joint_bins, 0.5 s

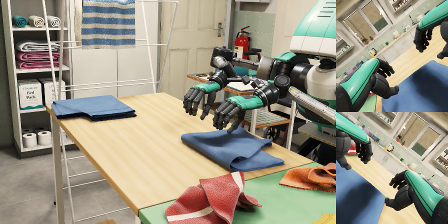R joints 124 52 -99 115 42 -51 72, 649 -93 100, 43 16 -89, 87 20 46, 38, tips 15 20 124, 21 73 125, 4 73 125, -13 74 121, -28 76 109. L joints 90 39 -62 113 30 -72 59, 651 53 100, 44 -12 -89, -88 14 -45, 38, tips 15 -20 124, 21 -74 125, 4 -73 125, -13 -74 122, -28 -76 109. Torso joints 105. Base. Camera 1360 924 478, -48 -83 -29, -87 49 3

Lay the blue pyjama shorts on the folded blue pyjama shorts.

139 90 126 62 229 110 68 117 128 126 128 128 130 128 128 130 128 128 130 128 128 130 128 147 105 135 68 189 98 99 118 128 131 128 128 126 128 128 125 128 128 126 128 128 126 128 128 128 128 128
